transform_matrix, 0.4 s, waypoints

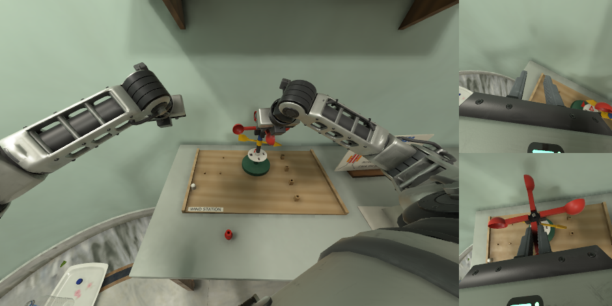R 459 -343 249, 60 -21 -77, -34 -94 -1, 11. L 590 -51 300, 75 -13 -65, -17 -98 0, 35. Base. Head -26 43. Camera 115 -36 547, 66 -32 -68, -43 -90 0
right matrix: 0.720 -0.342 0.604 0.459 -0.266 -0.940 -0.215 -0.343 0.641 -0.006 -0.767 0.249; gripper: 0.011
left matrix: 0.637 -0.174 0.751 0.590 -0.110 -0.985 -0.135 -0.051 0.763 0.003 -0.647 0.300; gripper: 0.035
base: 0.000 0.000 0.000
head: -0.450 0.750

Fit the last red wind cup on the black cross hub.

right matrix: 0.720 -0.342 0.604 0.467 -0.266 -0.940 -0.214 -0.346 0.641 -0.007 -0.767 0.245; gripper: 0.000
left matrix: 0.637 -0.174 0.751 0.589 -0.111 -0.985 -0.135 -0.051 0.763 0.003 -0.647 0.300
